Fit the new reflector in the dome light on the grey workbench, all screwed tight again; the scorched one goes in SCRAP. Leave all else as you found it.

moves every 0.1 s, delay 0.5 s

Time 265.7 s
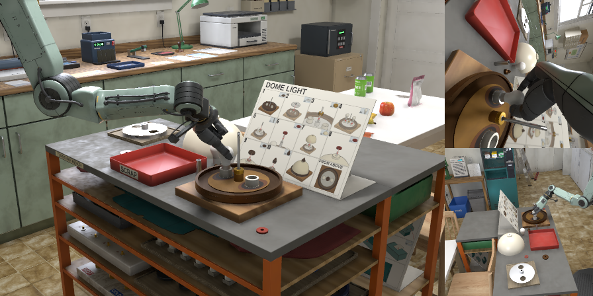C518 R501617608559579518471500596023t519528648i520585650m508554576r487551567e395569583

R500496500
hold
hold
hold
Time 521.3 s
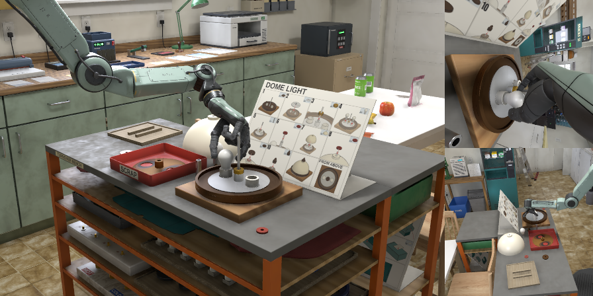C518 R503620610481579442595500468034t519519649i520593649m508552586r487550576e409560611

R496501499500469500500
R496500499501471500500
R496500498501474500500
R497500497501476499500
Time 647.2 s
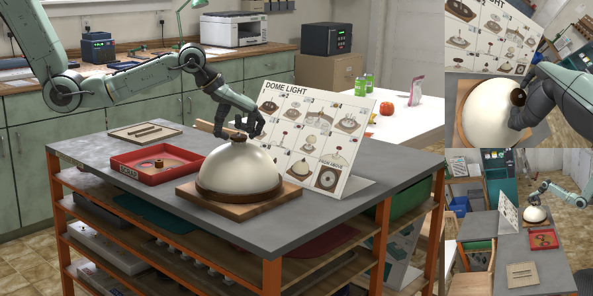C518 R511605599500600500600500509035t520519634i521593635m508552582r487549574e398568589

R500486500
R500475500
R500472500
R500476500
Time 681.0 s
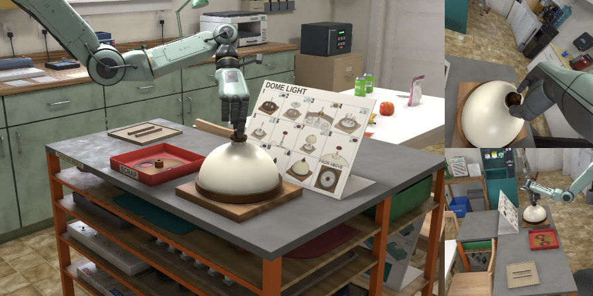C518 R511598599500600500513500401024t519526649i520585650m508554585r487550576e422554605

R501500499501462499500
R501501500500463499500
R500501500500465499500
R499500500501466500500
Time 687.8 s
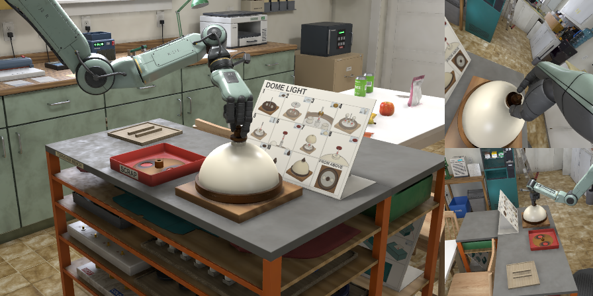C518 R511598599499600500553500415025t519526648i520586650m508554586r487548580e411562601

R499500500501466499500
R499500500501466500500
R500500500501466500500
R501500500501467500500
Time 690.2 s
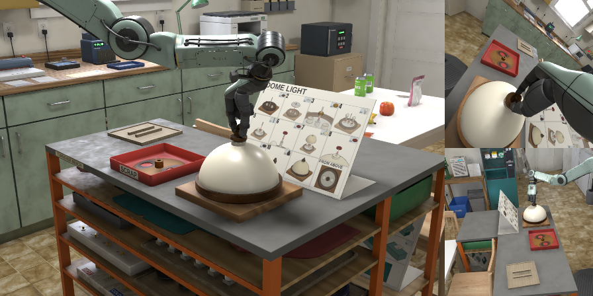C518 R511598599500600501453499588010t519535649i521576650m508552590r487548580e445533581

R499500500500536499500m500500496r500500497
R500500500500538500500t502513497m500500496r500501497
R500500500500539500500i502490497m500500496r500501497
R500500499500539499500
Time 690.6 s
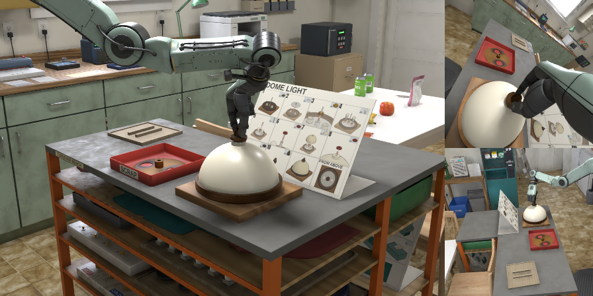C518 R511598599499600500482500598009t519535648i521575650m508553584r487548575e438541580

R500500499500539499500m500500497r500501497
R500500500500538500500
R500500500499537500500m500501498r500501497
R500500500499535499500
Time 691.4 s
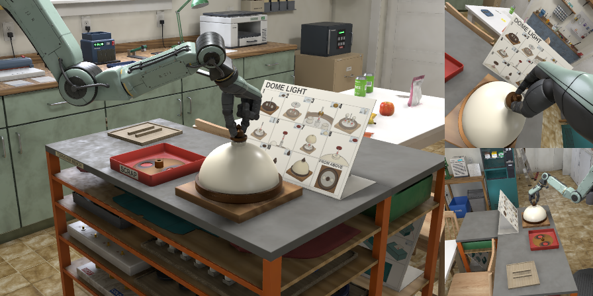C518 R511598599499600500580501560009t519536649i521575650m508553577r487550569e408564584

R500500500499533500500
R499500500499534500500
R500500500498534500500
R500500500498534501500
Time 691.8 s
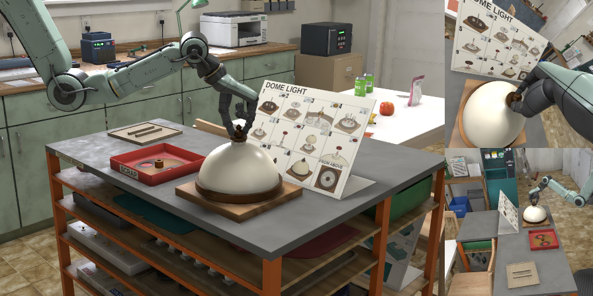C518 R511598599500600501600500505009t520536648i521576650m508554576r487552568e400567588

R499500500499535501500
R500500500499537501500
R500500500499539501500
R499500500499540501500
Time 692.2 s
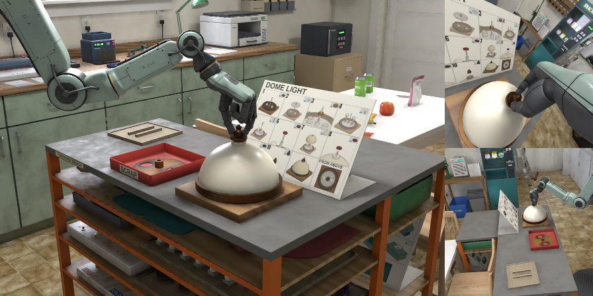C518 R511598599500600501592500461009t520536648i521576650m508554576r487552568e400567593

R500500500499541501500
R500500500499534502500t500506498i500494498
R500499500499518502500t500501500i500499500
Rt500499500i500501500
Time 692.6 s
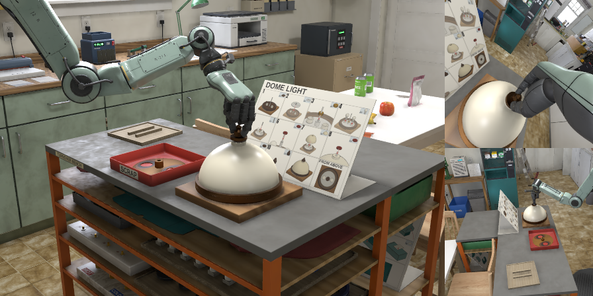C518 R511598599501600501556500417009t520536649i522575650m508554576r487552568e409562600

hold
R499500500500500500500t501500500i500501500
Rt501499500i500501500
Rt500496500i499505500
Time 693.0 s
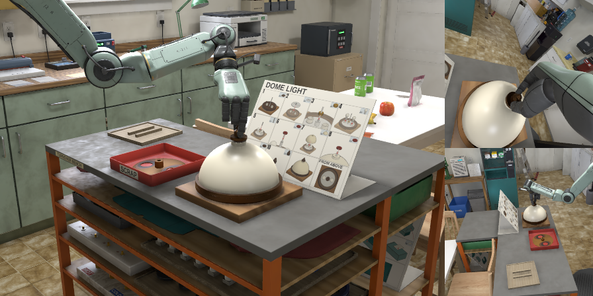C518 R511598599500600500511500401011t520535649i521576650m508554576r487552568e421554605

Rt500492500i499509500m500499506r500498505
Rt499494500i499507500m500498509r500497508
Rm500499510r500497508
Rm499500507r500499506
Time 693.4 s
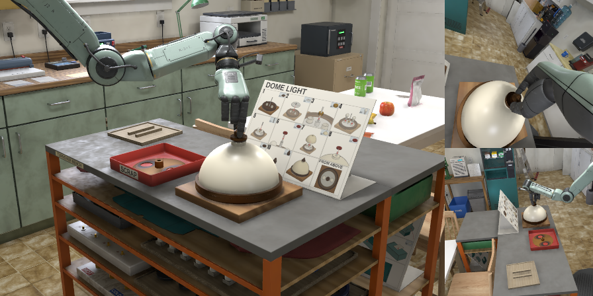C518 R511598599500600500511500401013t520534649i521577650m508554576r487552568e421554605

R500500500500492500500m499501505r500499504
R501500499501476500500r500500503
R500500499501464500500t499499500i499501500
R499499499500460500500t500499500r500500501
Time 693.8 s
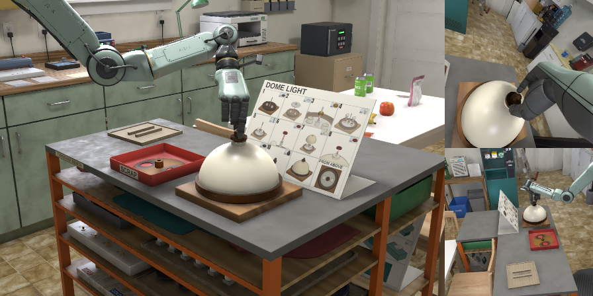C518 R511598599500600500511500401022t520527649i520585650m508552584r487549575e421554605

R499499500500461499500m500500501
R500500500500462499500
R501501500500463499500
R501501500501465499500
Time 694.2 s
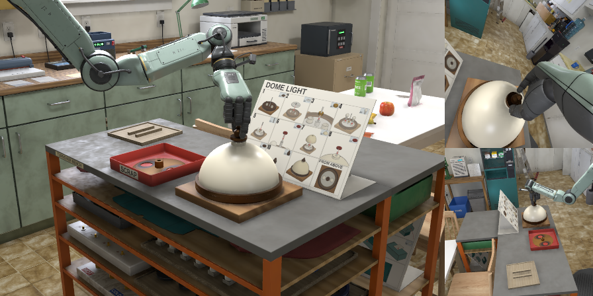C518 R511598599499600500549501413024t519527649i520586650m508553589r487549579e414560602

R500500500501466499500
R500499500501466499500
R500500500501466500500
R500500500501466500500
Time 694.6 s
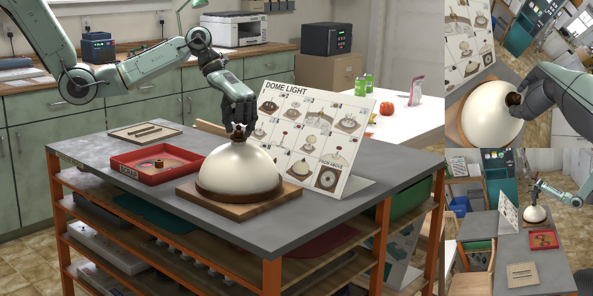C518 R511598599499600499586500449024t520526649i520587650m508552589r487548579e403566595

R500500500501466500500
R500500500501466500500
R500500500501466500500
R501499500501465500500
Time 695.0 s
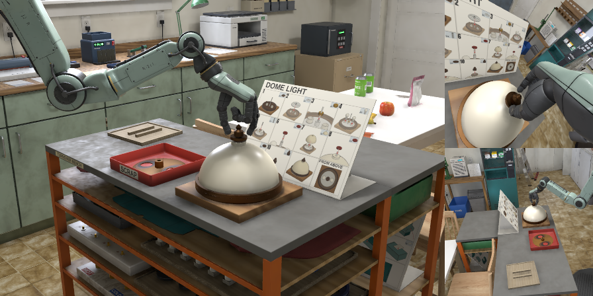C518 R511598599500600499600500505025t520526649i520587650m508552589r487548579e400568590

R500500501501464500500
R500500501501463501500
R500500500501461501500
R500499500501460501500t500501500
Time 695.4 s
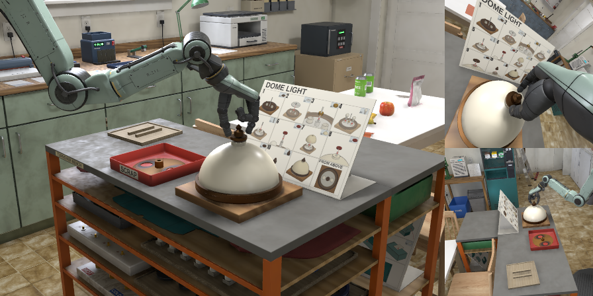C518 R511598599500600499584500555025t520526649i520587650m508552589r487548579e405565585

R500499500501460501500t500505499i500495499m500500499
R500499501500461501500t500501500i500498500m500500501
R500499501500463501500t500504499i500496499m500500499
R499499501500465501500t500501500i500499500m500500501
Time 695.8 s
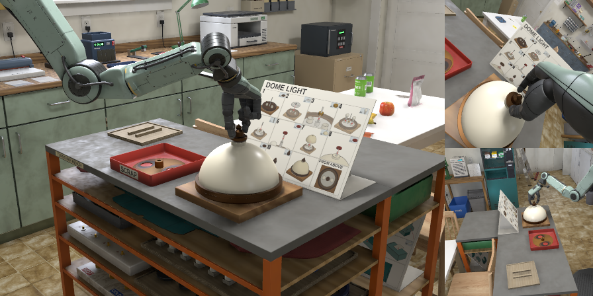C518 R511598599500600500539500592025t520526649i520587650m508552589r487548579e418558580

R499499500500467500500t500505500i501495500
R499498500500474500500t500507501i501493501
R500498500500487501500t500510501i501490501
R500499500t500501500i500498500
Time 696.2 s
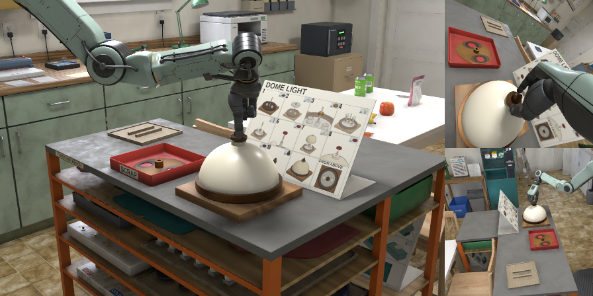C518 R511598599500600500481500598020t520529648i520584649m508552589r487548579e435545579

Rt500505498i500496498m500500498r500500498
R500500501500507500500t500509496i501492496m500499496r500500496
R500500501500520500500t501511497i501490497
R500500500500529500500t501512497i501491498m500500496r500500496
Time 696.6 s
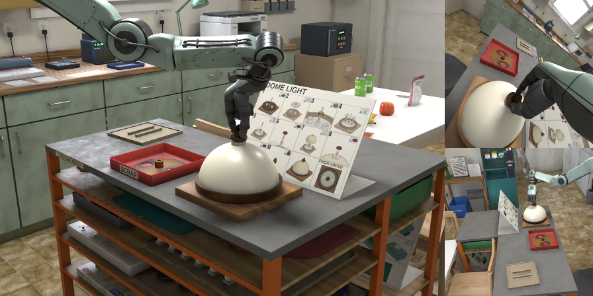C518 R511598599500600500452500588011t520535649i521578651m508552590r487548579e445533581

R500500500500533500500m500500496r500500497
R500500501500536499500m500500496r500500497
R500500500500538499500t502512497i502490497m500500496r500501497
R500500499500539500500m500500496r500501497
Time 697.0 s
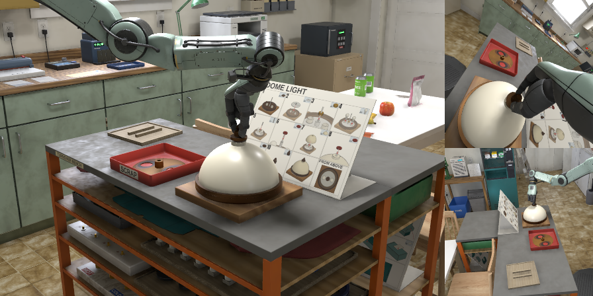C518 R511598599499600500465500594009t519536648i521576649m508552587r487549576e441538580

R500500499500539500500
R500500500500539499500i501490497m500500496r500501497
R500500500500537499500
R500500499500536500500
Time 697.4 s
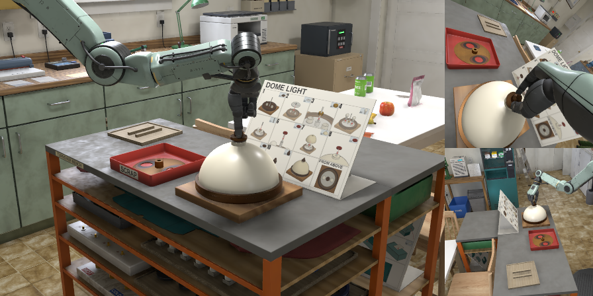C518 R511598599500600500527500596009t519536648i521576649m508552581r487549572e426552579

R500500499500535500500m500502499r500501498
R500500499499534500500
R500500500499533500500
R500500500499533500500
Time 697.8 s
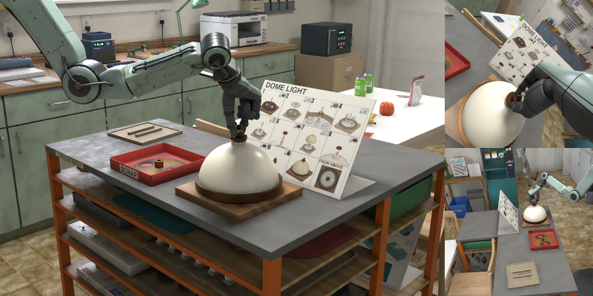C518 R511598599500600500572500570009t519536648i521576649m508552577r487550569e410563583

R500500499499533500500
R500500499500533500500
R500500500500534500500
R500500500499534500500
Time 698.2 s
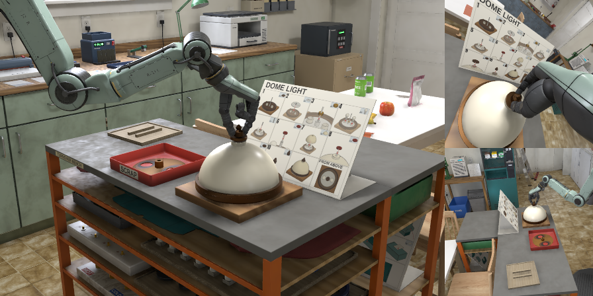C518 R511598599499600500599501517009t520536648i521576649m508554576r487551567e401567587

R500500499499534500500
R500500499499535500500
R500500500499537501500
R500500500500539501500
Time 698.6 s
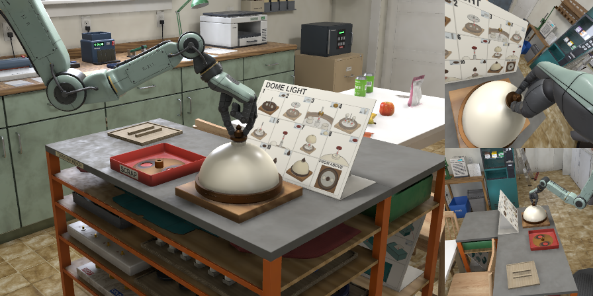C518 R511598599500600501594501465009t520536648i521576649m508554576r487551567e400567592

R500500499500540501500
R500500499499541501500
R499500500499532501500t501506499i500496499
R499500500500516501500t500501500i500501500
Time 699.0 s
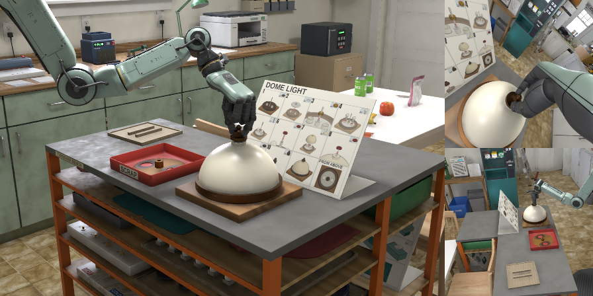C518 R511598599500600501561500421009t520536648i521575649m508554576r487551567e407564598

Rt500499500
R499500499i500501500
Rt501499500i500501500
hold
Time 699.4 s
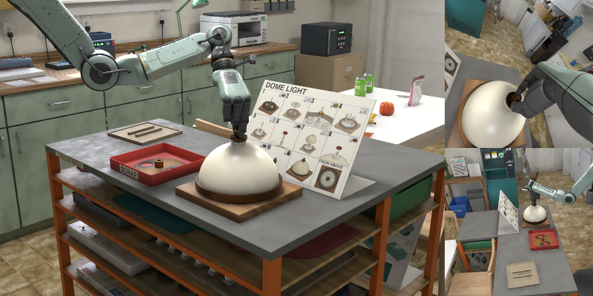C518 R511598599501600500516500401010t519536648i521575649m508554576r487551567e420555604

Rt500495500i499505500m500500501r500500501
Rt500493500i499506501m500499506r500498506
Rm500500507r500499507
Rt500497500i499503500m500500507r500500508
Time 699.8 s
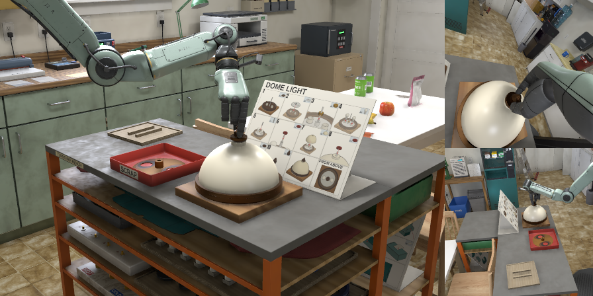C518 R511598599500600500512500401013t520534649i521577649m508554576r487551567e421554605

R500500500500491500500i499502500m500500503r500499507
R501500500500475500500m500500503
R500500500500464500500t500499500i500502500m500500503r500498503
R500499500500460499500i500502500
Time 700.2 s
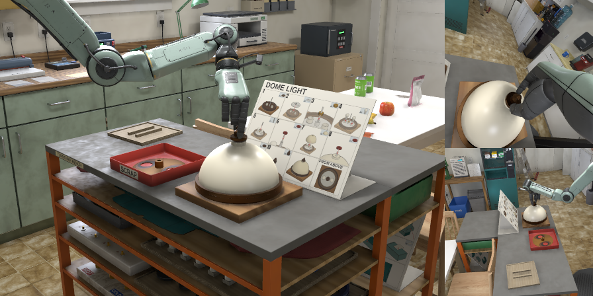C518 R511598599500600500512500401021t520528649i520583650m508553581r487550572e421554605

R500499500500461499500t500499500m500500503r500500501
R500500500500462499500
R500501500501463500500m500500502
R500501500501465500500m500500502
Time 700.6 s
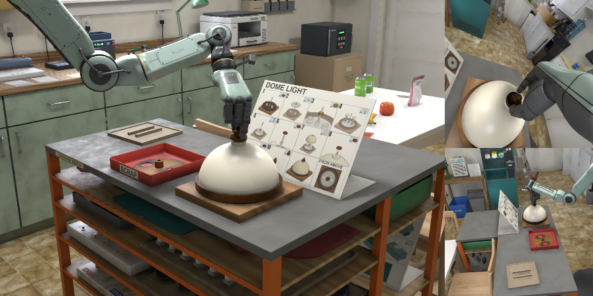C518 R511598599499600500544500410023t519527649i520585650m508553585r487548579e413560602

R500500500501466499500
R500499500501466499500
R500500500501466499500
R501500500501466500500
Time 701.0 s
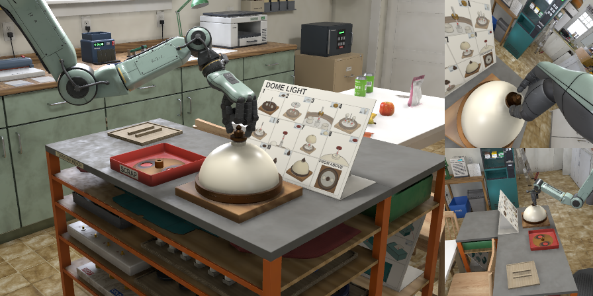C518 R511598599499600500590501455025t519526649i520587650m508553588r487548580e403566595

R500500500501466500500
R500499500501467500500
R500500500501466500500
R501500500501465500500
